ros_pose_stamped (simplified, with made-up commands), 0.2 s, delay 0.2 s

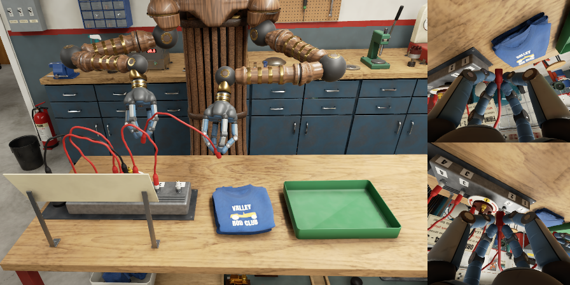R 636 -273 227, 62 10 -77, 19 94 28, 22, tips 0 -26 179, 26 0 179, 7 15 177, -10 -7 175. L 691 15 187, 62 -13 -77, -17 94 -30, 18, tips 0 25 178, 25 0 179, 7 -12 175, -12 7 175. Base. Camera 1666 50 787, -86 -4 -51, -3 100 -3
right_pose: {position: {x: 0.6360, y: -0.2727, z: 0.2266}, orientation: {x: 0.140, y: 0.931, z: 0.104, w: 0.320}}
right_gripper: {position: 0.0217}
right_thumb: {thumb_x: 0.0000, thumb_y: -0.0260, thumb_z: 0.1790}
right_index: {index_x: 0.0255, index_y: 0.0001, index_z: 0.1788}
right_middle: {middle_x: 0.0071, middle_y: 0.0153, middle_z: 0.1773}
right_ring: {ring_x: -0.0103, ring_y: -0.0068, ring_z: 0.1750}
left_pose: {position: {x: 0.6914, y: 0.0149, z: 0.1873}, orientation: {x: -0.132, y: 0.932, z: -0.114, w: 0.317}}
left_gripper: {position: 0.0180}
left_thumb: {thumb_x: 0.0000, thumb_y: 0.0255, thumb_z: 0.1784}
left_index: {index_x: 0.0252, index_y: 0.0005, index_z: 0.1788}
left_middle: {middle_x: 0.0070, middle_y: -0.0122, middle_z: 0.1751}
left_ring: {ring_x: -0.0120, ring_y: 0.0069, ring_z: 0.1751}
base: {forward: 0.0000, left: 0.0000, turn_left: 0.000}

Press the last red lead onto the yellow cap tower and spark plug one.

right_pose: {position: {x: 0.6659, y: -0.3086, z: 0.2222}, orientation: {x: 0.219, y: 0.884, z: 0.168, w: 0.377}}
right_gripper: {position: 0.0069}
right_thumb: {thumb_x: 0.0000, thumb_y: -0.0261, thumb_z: 0.1791}
right_index: {index_x: 0.0258, index_y: 0.0001, index_z: 0.1789}
right_middle: {middle_x: -0.0023, middle_y: -0.0003, middle_z: 0.1683}
right_ring: {ring_x: 0.0027, ring_y: 0.0029, ring_z: 0.1672}
left_pose: {position: {x: 0.7165, y: -0.0777, z: 0.1879}, orientation: {x: -0.213, y: 0.881, z: -0.183, w: 0.380}}
left_gripper: {position: 0.0031}
left_thumb: {thumb_x: 0.0000, thumb_y: 0.0256, thumb_z: 0.1785}
left_index: {index_x: 0.0255, index_y: 0.0004, index_z: 0.1789}
left_middle: {middle_x: -0.0024, middle_y: 0.0030, middle_z: 0.1658}
left_ring: {ring_x: 0.0031, ring_y: -0.0025, ring_z: 0.1659}
